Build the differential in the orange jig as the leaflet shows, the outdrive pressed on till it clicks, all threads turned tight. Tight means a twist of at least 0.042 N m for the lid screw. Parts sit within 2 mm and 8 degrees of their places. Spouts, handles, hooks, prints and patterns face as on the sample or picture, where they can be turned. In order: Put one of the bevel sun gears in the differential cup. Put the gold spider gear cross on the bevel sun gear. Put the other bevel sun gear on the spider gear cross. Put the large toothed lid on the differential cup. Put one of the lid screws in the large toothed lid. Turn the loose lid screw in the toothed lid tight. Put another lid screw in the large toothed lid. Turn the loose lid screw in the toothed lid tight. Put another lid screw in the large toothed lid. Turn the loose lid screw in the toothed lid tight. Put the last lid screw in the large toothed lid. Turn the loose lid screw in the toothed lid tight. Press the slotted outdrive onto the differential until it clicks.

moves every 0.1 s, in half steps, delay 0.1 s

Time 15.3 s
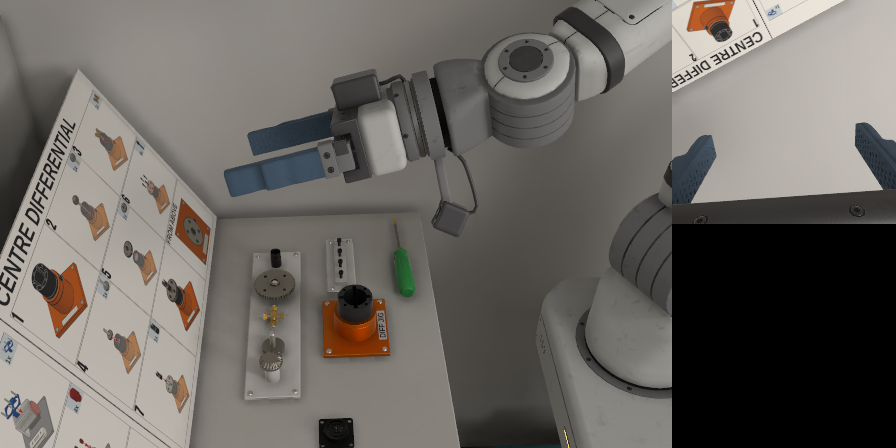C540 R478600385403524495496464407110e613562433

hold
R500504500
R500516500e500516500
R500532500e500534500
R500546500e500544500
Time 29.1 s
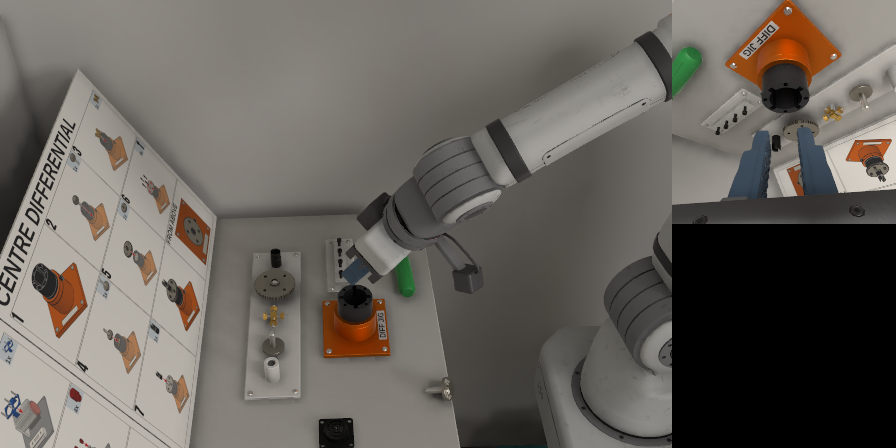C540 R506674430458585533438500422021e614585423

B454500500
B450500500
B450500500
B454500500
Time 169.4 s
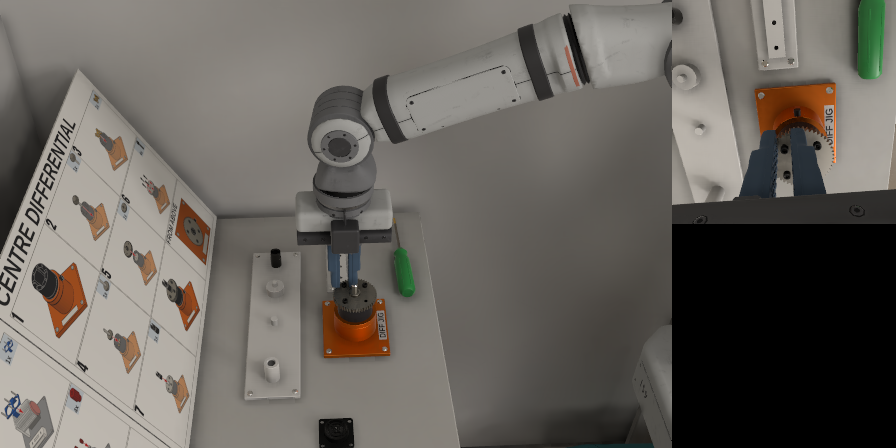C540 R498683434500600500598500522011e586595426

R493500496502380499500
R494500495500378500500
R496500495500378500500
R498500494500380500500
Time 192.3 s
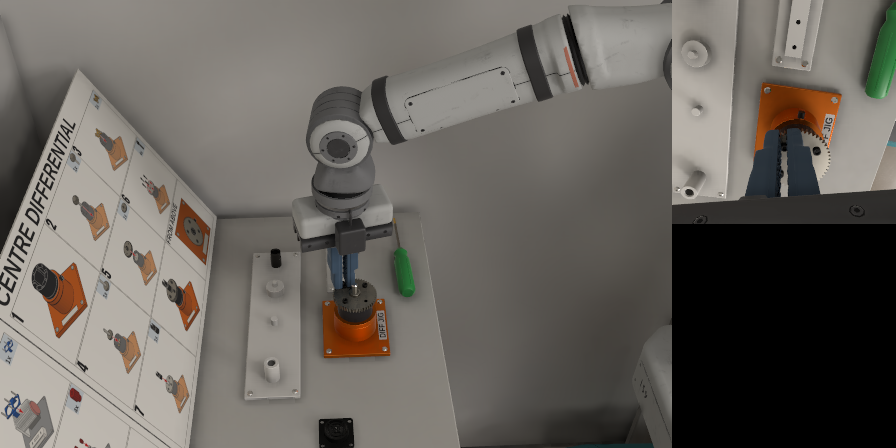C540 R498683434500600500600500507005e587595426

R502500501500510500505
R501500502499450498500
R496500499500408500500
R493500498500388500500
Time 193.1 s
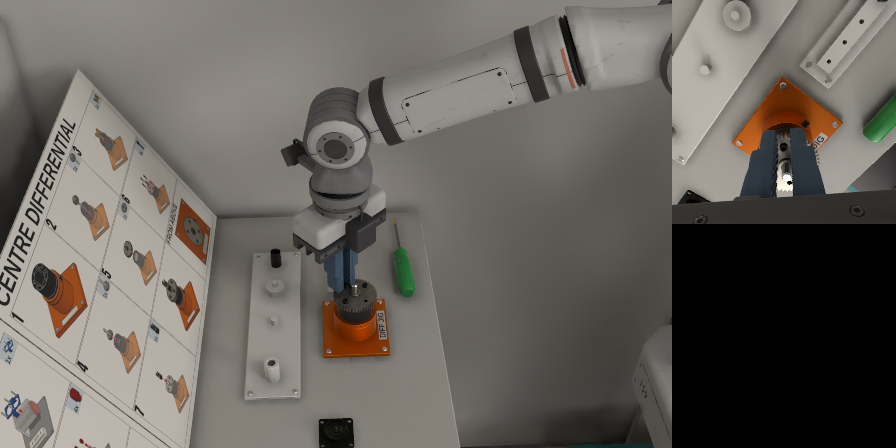C540 R497683433500600500555500584010e585596425

R498500494500384500500
R500498494500394500500
R501498496500432500500
hold
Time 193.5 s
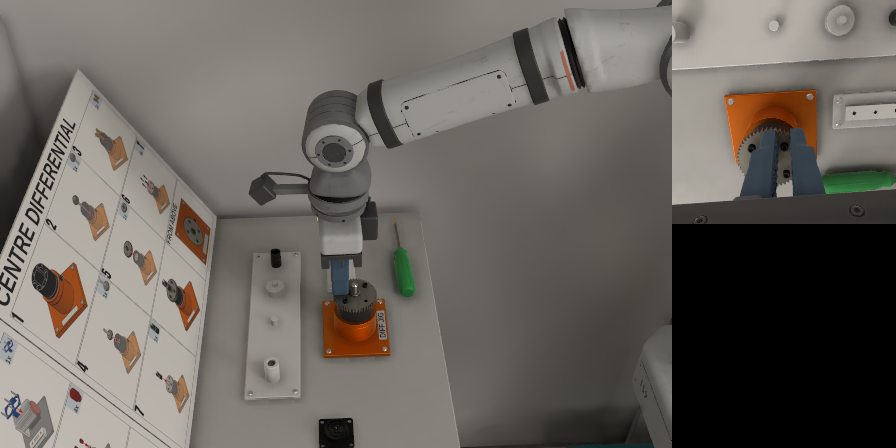C540 R497683432500600500479500598010e585596425

R500500500500496500500
hold
R501500502500502500490
R501500502500508500500
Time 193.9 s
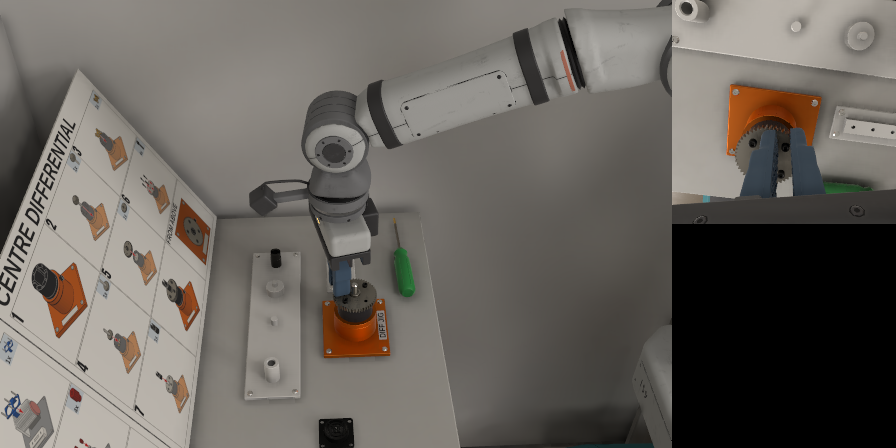C540 R497683432500600500475500597010e585596425

R501500502500520500500
R501500504500554500500
R500500506500588500500
R502500508500608500500
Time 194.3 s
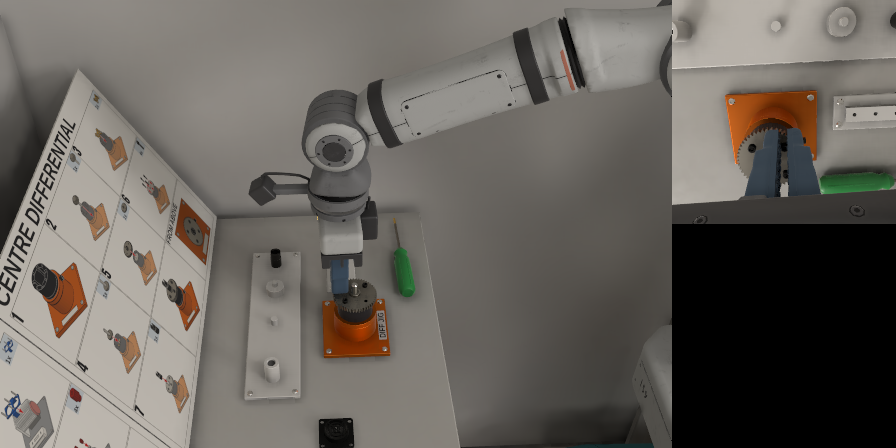C540 R497683433500600500511500599005e585596425

R502500508500618500500
R504500507500620500500
R506500506500622500500
R508500506500622500500
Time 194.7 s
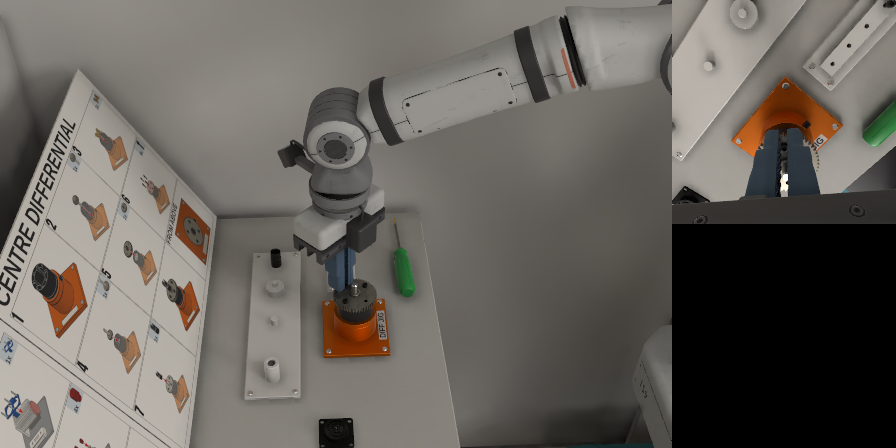C540 R498683434500600500583500556005e586595426

R507500504499618498500
R507500504499598498500
R507500502500570500510
R503500503502510499505
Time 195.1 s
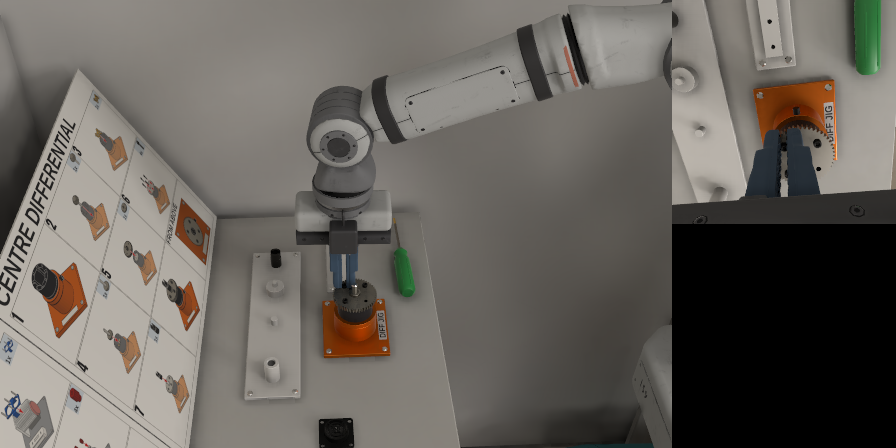C540 R499683434500600499599500489005e587595426

R499500502502450499500
R493500498500408500500
R495500497500388500500
R495500497500380500500
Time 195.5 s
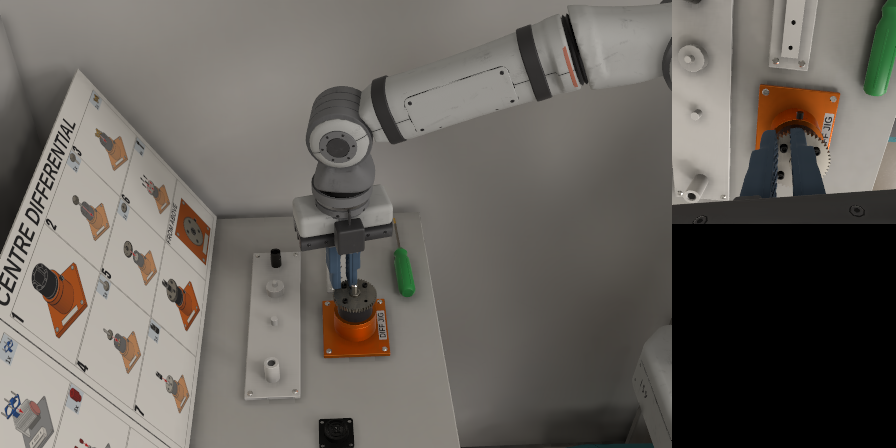C540 R498683434500600500590500543010e586595426

R494500495500380500500
R496500493500380500500
R498500492502380499500
R498500494500382500500
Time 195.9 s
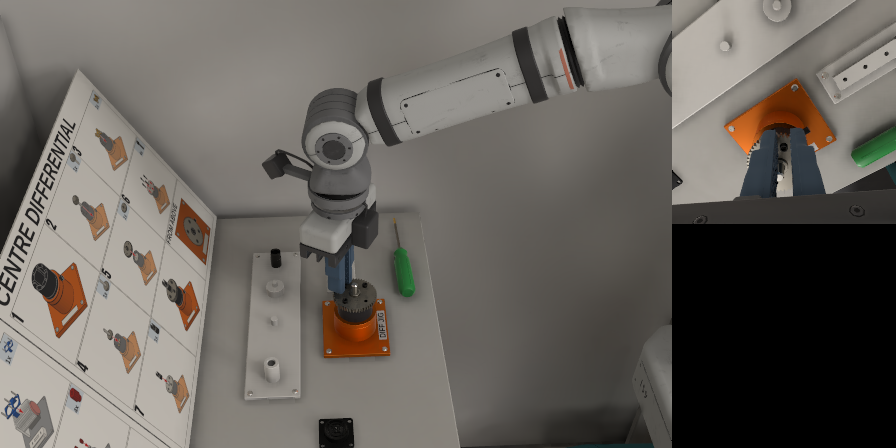C540 R497684433500600500525500597010e585596425

R500498494500394500500
R501500498500434500500
R501500498500474500500
hold
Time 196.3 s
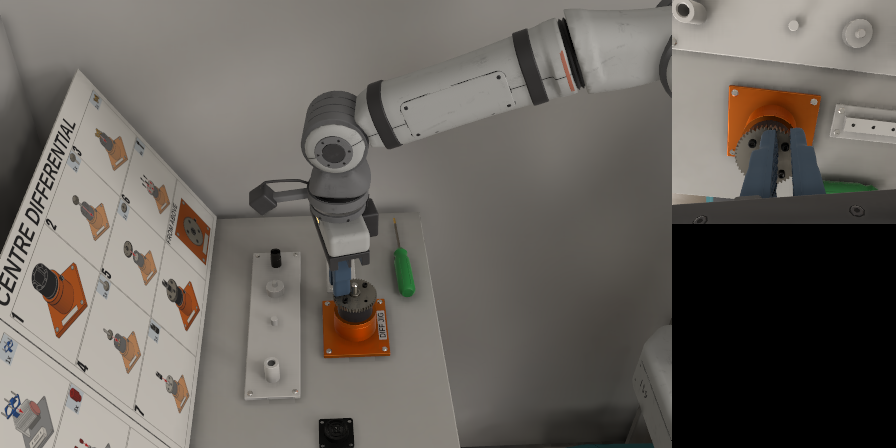C540 R497683432500600500474500597010e585596425

hold
R501500504500534500500
R499500504500566500500
R499500504500580500500
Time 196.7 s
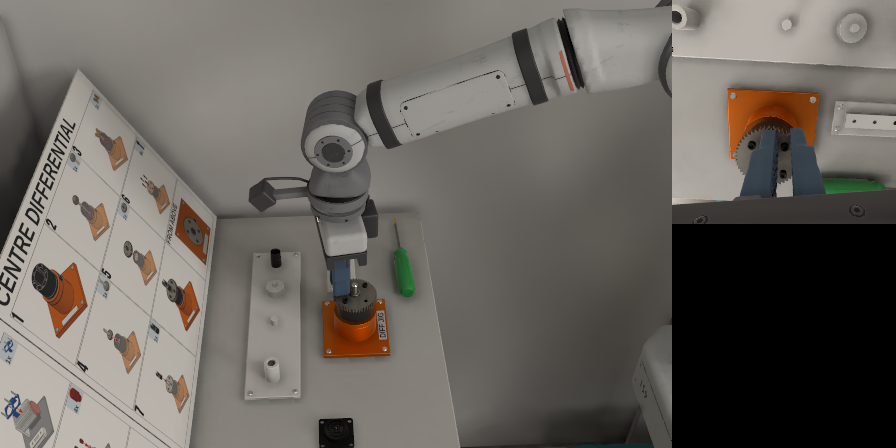C540 R497684433500600500497500600010e585596425

R499500504500580500500
R502498506500580500500
R504498505500574500490
R502500501500548500500
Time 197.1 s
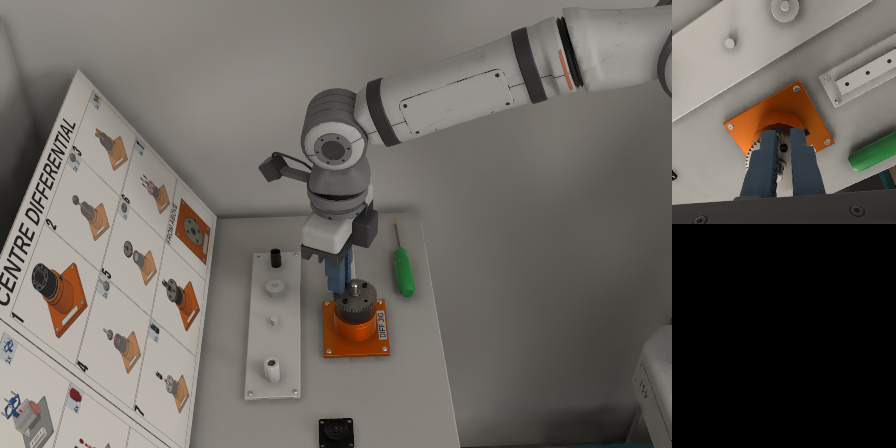C540 R497683433500600500552500586008e585596426

R501500502
hold
R501500502500504500500
R503500503500528500500
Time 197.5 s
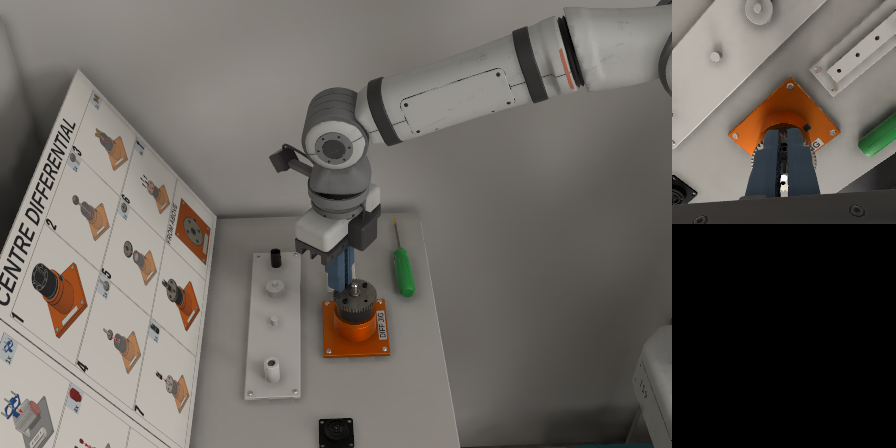C540 R497683433500600500560500580005e585596426

R503500503502554499500
R504500505502568499500
R506500505500570500500
R506500505500570500500
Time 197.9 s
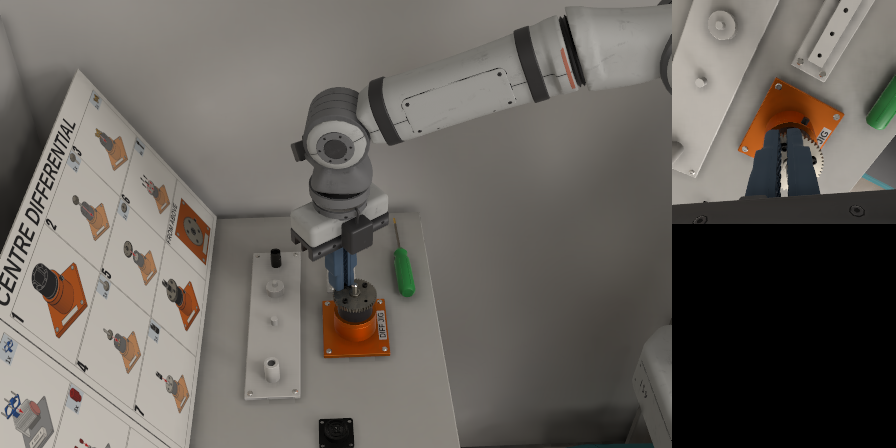C540 R498683434500600500588500547005e586596426

R505500503500572500500
R505500503500572500500
R505500503500566500500
R505500503502542499500
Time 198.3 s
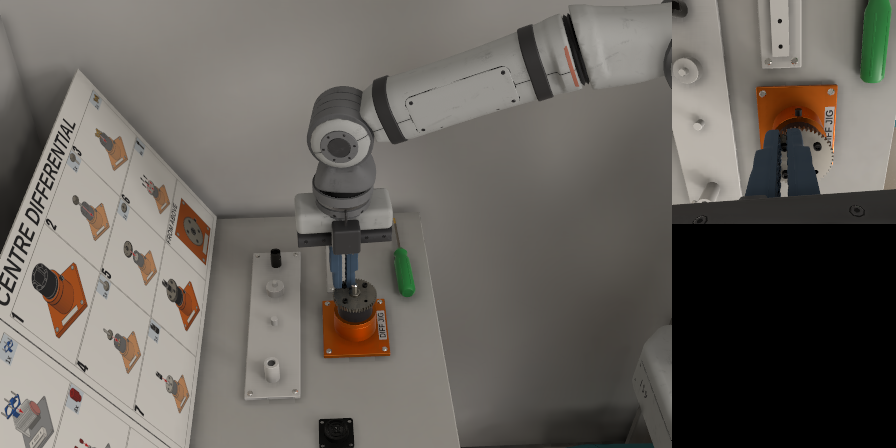C540 R498683434500600500600500497005e587595426

hold
hold
R502500501500500500500
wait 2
R502500501499498498510
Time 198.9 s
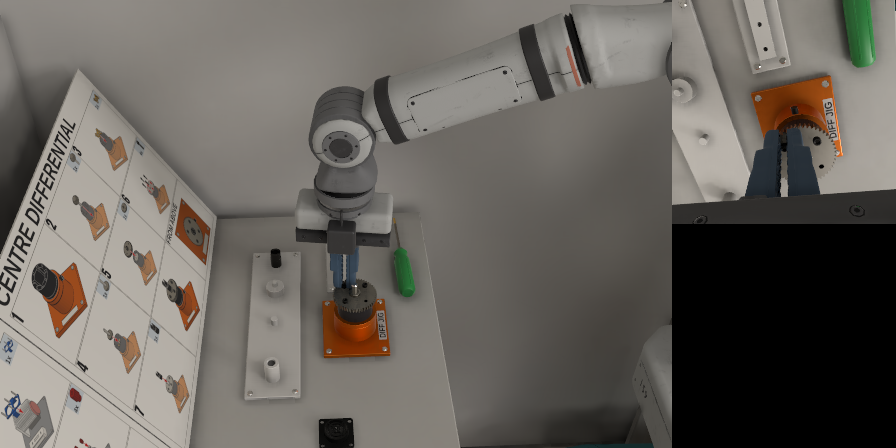C540 R499683434499600500599501489005e587595426

R502500501499498498505
hold
R500500500
R500500500502494499500
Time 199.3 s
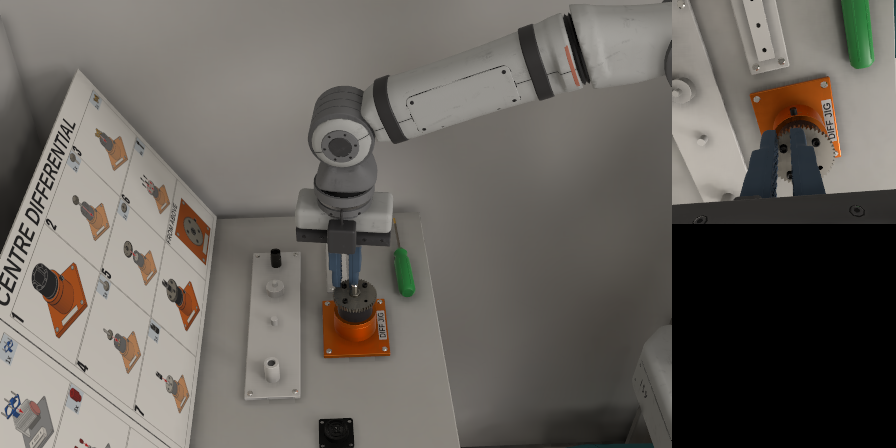C540 R499684434500600500600500490010e587595426

R498500501502468499500
R496500499500438500500
R496500499500422500500
R496500499500420500500
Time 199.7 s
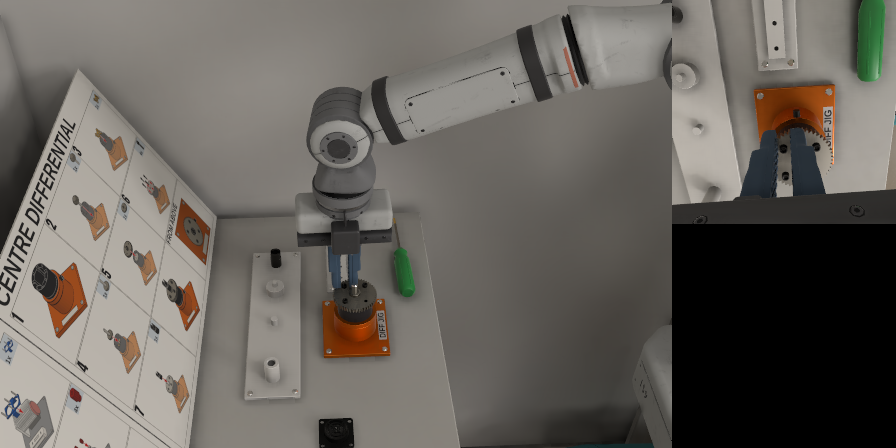C540 R498684434500600500598500520010e586595426

R495498497500420500500
R497500497500424500490
R499500498500452500500
hold
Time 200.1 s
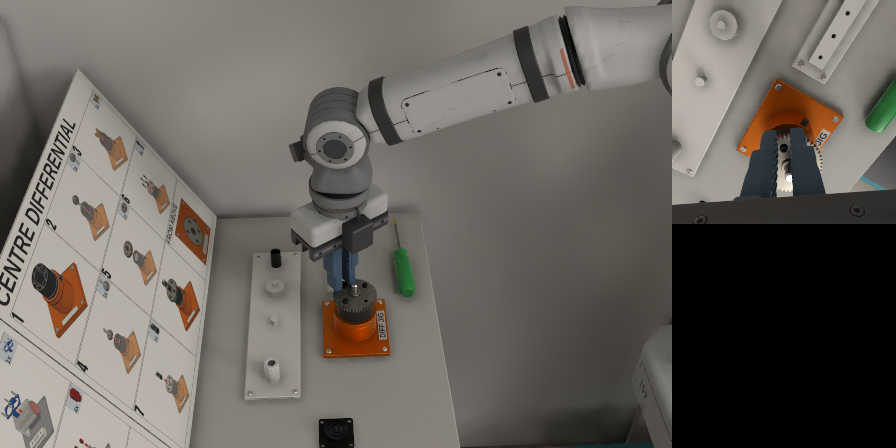C540 R497684434500600500573500568007e586596426

R501498502500498500500
R501498502500504500500
R503498503500522500500
R503498503500540500500
